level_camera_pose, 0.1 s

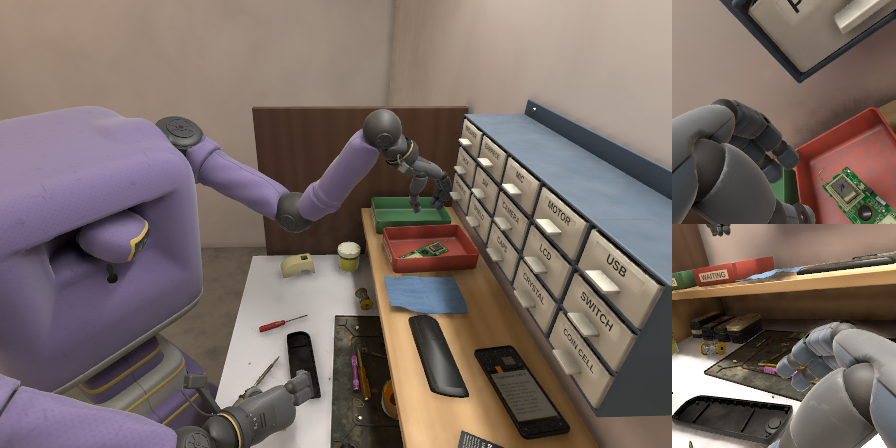R -94 566 426, -4 62 79, 98 -13 16, 66, tips 17 -1 106, 26 81 106, 7 81 106. L 194 379 731, 7 100 6, -93 8 -36, 30, tips 17 -17 106, 26 -63 107, 7 -63 107. Camera 650, 0 51 86, 100 -1 0
R477641356496562579598487516066t500500500i500500500m500500500 L548595433507600506407508464030t500500500i500500500m500500500

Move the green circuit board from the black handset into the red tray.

done
